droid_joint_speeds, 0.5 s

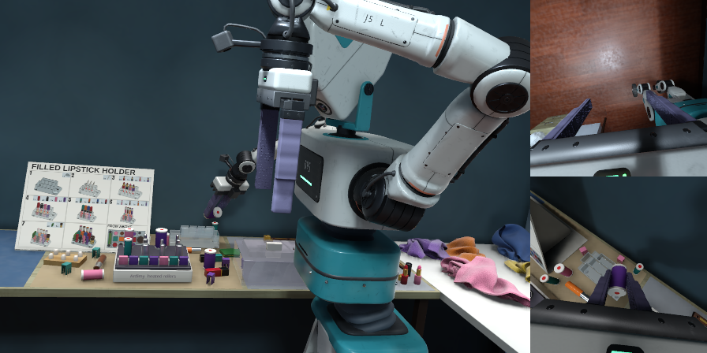R joints 63 117 -92 104 61 -39 68, 283 -732 906, 35 -46 -82, -84 -53 -6, 35. L joints 13 136 9 100 140 -101 14, 305 398 1241, 0 0 -100, 0 -100 0, 128. Torso joints 376. Base. Camera 447 1082 1390, -18 -97 -18, -98 17 9

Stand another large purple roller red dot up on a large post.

[-0.08, -0.40, 0.62, -0.41, 1.04, -0.76, -1.81, 1.00, 0.00, 0.00, 0.00, 0.00, 0.00, 0.00, 0.00, 0.00, 0.000, 0.000, 0.000, 0.000]
